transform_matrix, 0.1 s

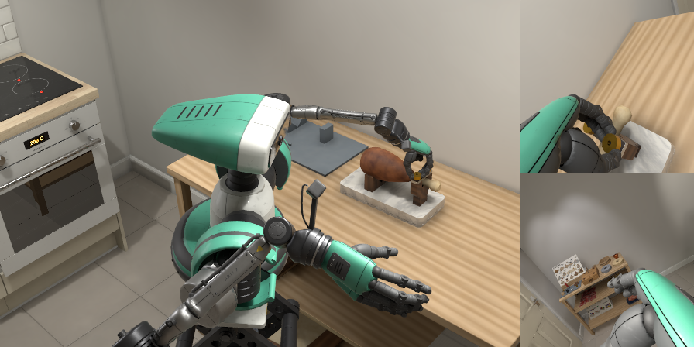R 346 -399 534, 88 28 -37, 34 -94 8, 96, tips 15 -12 123, 21 106 124, 4 106 125, -13 107 122, -28 104 102. L 483 444 155, -1 1 -100, -94 -33 1, 18, tips 16 -31 124, 23 -64 125, 5 -64 124, -9 -40 62, -21 -39 56. Base. Camera 213 -1267 1325, -10 82 -56, 100 7 -6
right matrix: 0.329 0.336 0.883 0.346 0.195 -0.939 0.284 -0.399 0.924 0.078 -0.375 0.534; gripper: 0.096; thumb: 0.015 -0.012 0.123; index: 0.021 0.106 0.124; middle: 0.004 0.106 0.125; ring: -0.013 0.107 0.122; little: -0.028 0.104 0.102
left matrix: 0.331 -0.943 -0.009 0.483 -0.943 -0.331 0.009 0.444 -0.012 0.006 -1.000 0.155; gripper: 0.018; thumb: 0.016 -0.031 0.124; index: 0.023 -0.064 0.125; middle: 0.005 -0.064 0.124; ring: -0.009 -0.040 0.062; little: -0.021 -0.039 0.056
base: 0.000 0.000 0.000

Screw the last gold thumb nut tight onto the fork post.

right matrix: 0.330 0.335 0.882 0.347 0.195 -0.939 0.284 -0.399 0.924 0.079 -0.375 0.534
left matrix: -0.057 -0.998 -0.001 0.485 -0.998 0.057 0.002 0.443 -0.002 0.002 -1.000 0.156; gripper: 0.003; thumb: 0.018 -0.058 0.112; index: 0.022 -0.051 0.121; middle: 0.005 -0.050 0.119; ring: -0.010 -0.040 0.059; little: -0.020 -0.040 0.054
